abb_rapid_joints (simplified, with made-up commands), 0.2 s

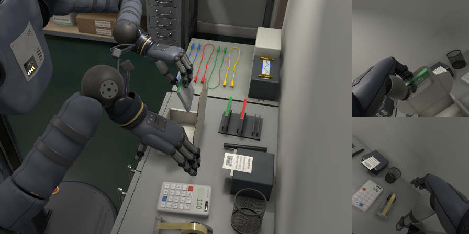R joints 61 57 -34 118 60 -98 42, 519 -285 297, 0 0 -100, 100 0 0, 96, tips 15 -12 123, 21 106 124, 4 106 125, -13 107 122, -28 104 102. L joints 64 46 -75 133 10 -68 76, 523 64 233, 49 -24 -84, -81 22 -54, 6, tips 16 -35 124, 21 -57 125, 4 -54 126, -13 -51 122, -28 -52 109. Torso joints 698. Camera 592 -794 883, -8 74 -67, 99 10 0
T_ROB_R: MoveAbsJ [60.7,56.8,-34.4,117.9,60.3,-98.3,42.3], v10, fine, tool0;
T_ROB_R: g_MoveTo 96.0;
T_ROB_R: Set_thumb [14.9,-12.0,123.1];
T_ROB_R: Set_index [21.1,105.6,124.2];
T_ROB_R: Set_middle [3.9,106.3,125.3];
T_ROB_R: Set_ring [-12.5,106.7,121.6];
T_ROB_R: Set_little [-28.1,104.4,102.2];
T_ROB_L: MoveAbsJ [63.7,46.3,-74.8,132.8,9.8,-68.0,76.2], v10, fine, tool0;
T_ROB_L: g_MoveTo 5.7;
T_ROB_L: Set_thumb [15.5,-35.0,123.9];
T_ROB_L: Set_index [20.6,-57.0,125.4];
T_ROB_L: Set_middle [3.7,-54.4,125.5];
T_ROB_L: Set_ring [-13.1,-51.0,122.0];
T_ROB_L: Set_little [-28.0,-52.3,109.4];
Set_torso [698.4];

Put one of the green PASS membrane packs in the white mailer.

T_ROB_L: MoveAbsJ [54.0,46.5,-78.6,129.9,-7.7,-62.5,81.3], v300, fine, tool0;
T_ROB_L: g_MoveTo 0.0;
T_ROB_L: Set_thumb [14.9,-45.2,120.7];
T_ROB_L: Set_index [21.0,-51.6,123.5];
T_ROB_L: Set_middle [3.8,-52.5,124.8];
T_ROB_L: Set_ring [-12.7,-49.3,121.3];
T_ROB_L: Set_little [-27.9,-52.3,109.4];
